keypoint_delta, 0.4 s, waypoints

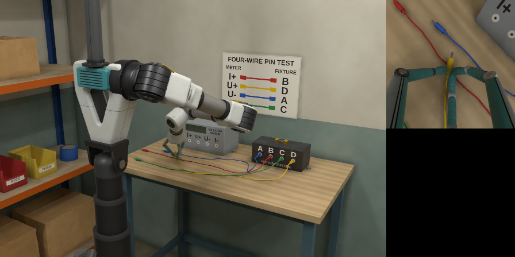R -81 690 1865, -2 80 60, 98 12 -13, 4, tips 0 -14 198, 6 4 199, -1 4 196. Base. Camera 716, 0 28 96, 100 0 0

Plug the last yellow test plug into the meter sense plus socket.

R515446531516507497539510477t500518494i474484486m517486491 B500500500
